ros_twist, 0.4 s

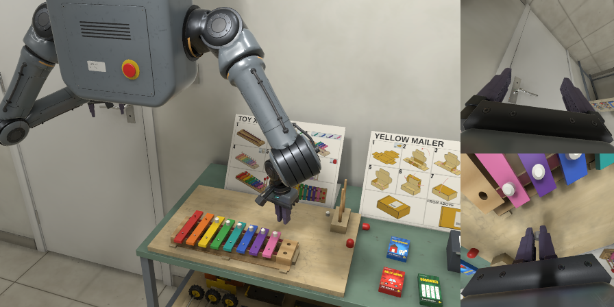R 221 -355 76, 16 -5 -99, 31 95 0, 13. L 348 365 313, 39 27 -88, -57 82 0, 94. Base. Camera -972 -651 944, 83 33 -46, 36 -93 -3

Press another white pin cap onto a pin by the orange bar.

right_twist: {linear: {x: -0.066, y: 0.222, z: 0.033}, angular: {x: 0.00, y: 0.00, z: -0.09}}
right_gripper: {position: 0.000}
left_twist: {linear: {x: 0.000, y: 0.000, z: 0.000}, angular: {x: 0.00, y: 0.00, z: 0.00}}
left_gripper: {position: 0.094}
cmd_vel: {linear: {x: 0.000, y: 0.000}, angular: {z: 0.000}}
